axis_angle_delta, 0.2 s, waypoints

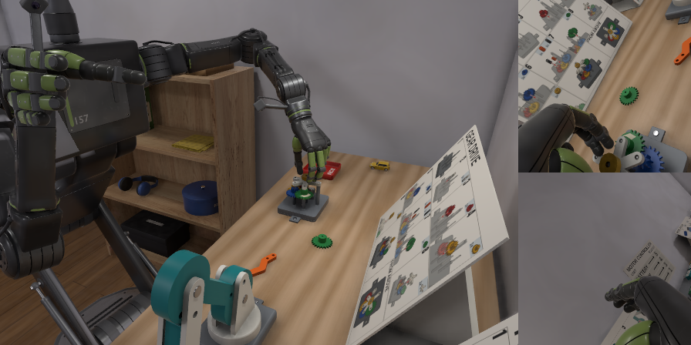R 538 -247 428, 95 32 -2, 32 -92 23, 96, tips 15 -12 123, 21 106 124, 4 106 125, -13 107 122, -28 104 102. L 506 281 99, 0 0 -100, -89 46 0, 35, tips 15 -22 124, 23 -72 125, 6 -72 125, -10 -41 66, -21 -39 60. Base. Camera 878 -458 491, -52 74 -43, 82 57 -1

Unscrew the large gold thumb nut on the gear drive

right position: 0.0 0.0 0.0; rotation: 0.74 -0.66 -0.14 0.1
left position: 0.1 0.1 0.0; rotation: 0.00 0.00 -1.00 16.1; gripper: 3.5; thumb: 0.0 0.0 0.0; index: 0.0 0.0 0.0; middle: 0.0 0.0 0.0; little: 0.0 0.0 0.0
base: 0.0 0.0 0.0
